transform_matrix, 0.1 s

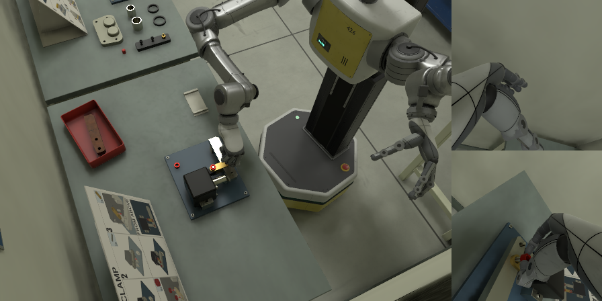R 638 74 95, 31 -6 -95, 20 98 0, 5, tips 17 36 122, 18 66 123, 7 49 68, -11 46 60. L 447 479 442, 89 2 -45, 10 -98 15, 104, tips 9 10 133, 25 -112 135, 6 -113 135, -11 -113 131. Base. Camera 1030 559 1282, -30 -38 -87, -81 59 3
right matrix: -0.929 0.197 0.314 0.638 0.188 0.980 -0.061 0.074 -0.320 0.003 -0.948 0.095; gripper: 0.005; thumb: 0.017 0.036 0.122; index: 0.018 0.066 0.123; middle: 0.007 0.049 0.068; ring: -0.011 0.046 0.060
left matrix: 0.440 0.096 0.893 0.447 0.181 -0.983 0.016 0.479 0.880 0.154 -0.450 0.442; gripper: 0.104; thumb: 0.009 0.010 0.133; index: 0.025 -0.112 0.135; middle: 0.006 -0.113 0.135; ring: -0.011 -0.113 0.131
base: 0.000 0.000 0.000

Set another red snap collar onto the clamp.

right matrix: -0.929 0.197 0.314 0.637 0.187 0.980 -0.060 0.076 -0.320 0.003 -0.948 0.087; gripper: 0.000; thumb: 0.017 0.045 0.120; index: 0.019 0.058 0.120; middle: 0.007 0.048 0.068
left matrix: 0.441 0.096 0.892 0.448 0.181 -0.983 0.017 0.479 0.879 0.154 -0.451 0.442
